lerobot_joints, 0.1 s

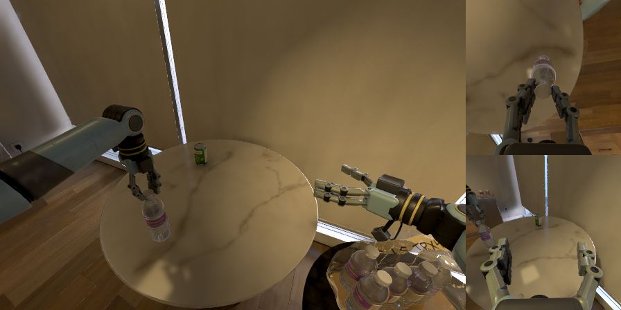R joints 21 -2 63 -99 60 88, 592 -29 1040, 47 87 -17, 88 -48 0, 104. L joints 9 30 87 30 -97 -103, 413 440 948, -1 0 -100, -98 19 1, 30. Torso joints 651. Head 25 33. Camera 151 38 1351, 76 35 -55, 42 -91 0
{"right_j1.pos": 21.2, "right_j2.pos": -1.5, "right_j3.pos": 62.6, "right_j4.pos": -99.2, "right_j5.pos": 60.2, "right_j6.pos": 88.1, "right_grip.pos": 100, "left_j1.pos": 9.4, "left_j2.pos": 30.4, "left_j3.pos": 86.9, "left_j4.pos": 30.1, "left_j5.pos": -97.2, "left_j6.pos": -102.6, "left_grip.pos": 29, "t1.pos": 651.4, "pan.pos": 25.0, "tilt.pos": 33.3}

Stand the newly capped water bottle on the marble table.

{"right_j1.pos": 21.3, "right_j2.pos": -1.4, "right_j3.pos": 62.1, "right_j4.pos": -98.9, "right_j5.pos": 60.2, "right_j6.pos": 87.7, "right_grip.pos": 100, "left_j1.pos": 9.4, "left_j2.pos": 30.5, "left_j3.pos": 87.0, "left_j4.pos": 30.2, "left_j5.pos": -97.4, "left_j6.pos": -102.5, "left_grip.pos": 19, "t1.pos": 651.5, "pan.pos": 25.1, "tilt.pos": 33.4}
